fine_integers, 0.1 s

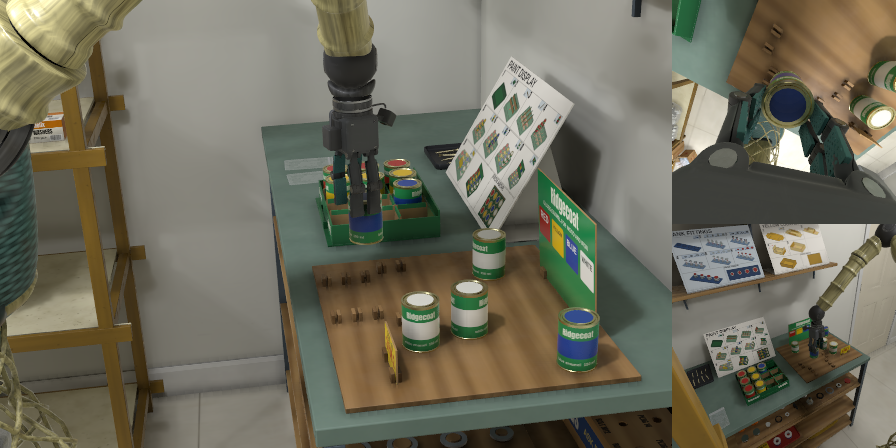R 651 -251 1027, -1 -1 -100, -27 -96 1, 56. Base. Camera -254 -1405 1574, 55 74 -37, 79 -61 -5
65062,-25127,102681,31028,-4193,-111,5607,0,0,0

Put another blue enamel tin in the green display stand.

68804,-21291,102658,31236,-2834,20,4302,21,2,2
